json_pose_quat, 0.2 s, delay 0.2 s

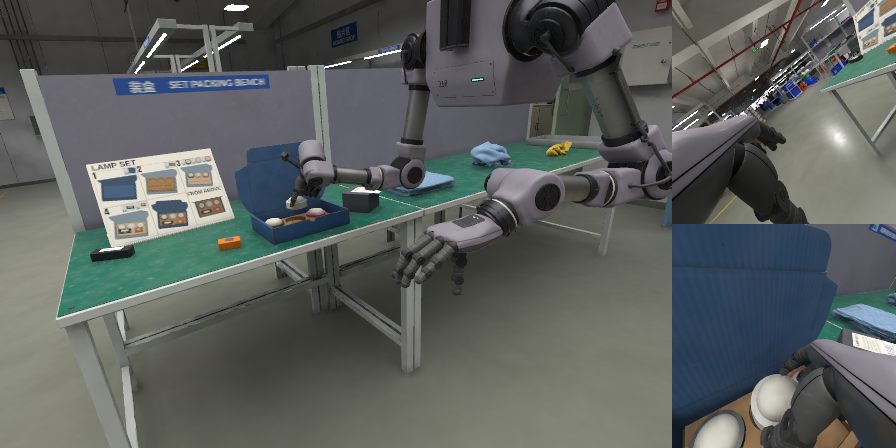R 403 -424 95, 40 -27 -88, -63 -78 -5, 45, tips 15 6 124, 24 86 125, 5 45 62, -12 43 55, -28 40 51. L 360 281 110, 41 -3 -91, -90 14 -41, 96, tips 15 12 123, 26 -105 124, 5 -106 125, -16 -106 122, -40 -102 103. Base. Camera 677 728 410, -31 -89 -33, -93 35 -7
{"right": {"position": [0.403, -0.424, 0.095], "rotation": [0.062, 0.911, -0.328, 0.242], "gripper": 0.045, "thumb": [0.015, 0.006, 0.124], "index": [0.024, 0.086, 0.125], "middle": [0.005, 0.045, 0.062], "ring": [-0.012, 0.043, 0.055], "little": [-0.028, 0.040, 0.051]}, "left": {"position": [0.360, 0.281, 0.110], "rotation": [0.149, -0.640, 0.740, -0.147], "gripper": 0.096, "thumb": [0.015, 0.012, 0.123], "index": [0.026, -0.105, 0.124], "middle": [0.005, -0.106, 0.125], "ring": [-0.016, -0.106, 0.122], "little": [-0.040, -0.102, 0.103]}, "base": [0.000, 0.000, 0.000]}

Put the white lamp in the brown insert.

{"right": {"position": [0.408, -0.442, 0.075], "gripper": 0.030, "thumb": [0.017, 0.022, 0.124], "index": [0.023, 0.070, 0.124]}}
